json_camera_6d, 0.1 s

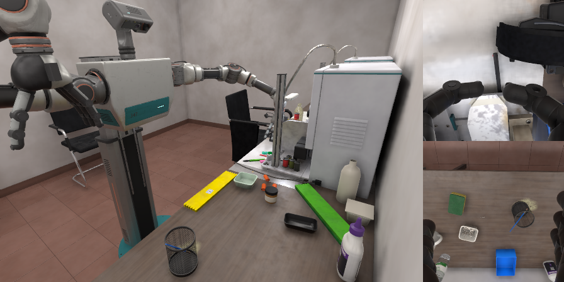R -322 -25 452, 5 93 37, 51 -34 79, 126, tips 0 -75 145, 23 74 147, 0 74 147, -23 74 147. L 410 -32 1322, 4 93 37, 73 -28 63, 18, tips 0 18 129, 23 -102 129, 0 -17 131, -23 -102 129. Base. Camera 538, -5 -93 -37
{"right": {"position": [-0.322, -0.025, 0.452], "rotation": [-0.860, -0.151, 0.487, 0.507, -0.345, 0.790], "gripper": 0.126, "thumb": [0.000, -0.075, 0.145], "index": [0.023, 0.074, 0.147], "middle": [0.000, 0.074, 0.147], "ring": [-0.023, 0.074, 0.147]}, "left": {"position": [0.410, -0.032, 1.322], "rotation": [-0.685, -0.245, 0.686, 0.728, -0.282, 0.625], "gripper": 0.018, "thumb": [0.000, 0.018, 0.129], "index": [0.023, -0.102, 0.129], "middle": [0.000, -0.017, 0.131], "ring": [-0.023, -0.102, 0.129]}, "base": [0.000, 0.000, 0.000]}

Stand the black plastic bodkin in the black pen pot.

{"right": {"position": [-0.323, -0.025, 0.452], "rotation": [-0.860, -0.151, 0.487, 0.508, -0.345, 0.789], "gripper": 0.126, "thumb": [0.000, -0.075, 0.145], "index": [0.023, 0.074, 0.147], "middle": [0.000, 0.074, 0.147], "ring": [-0.023, 0.074, 0.147]}, "left": {"position": [0.416, -0.029, 1.324], "rotation": [-0.685, -0.240, 0.688, 0.727, -0.290, 0.622], "gripper": 0.018, "thumb": [0.000, 0.018, 0.129], "index": [0.023, -0.102, 0.129], "middle": [0.000, -0.017, 0.131], "ring": [-0.023, -0.102, 0.129]}, "base": [0.000, 0.000, 0.000]}
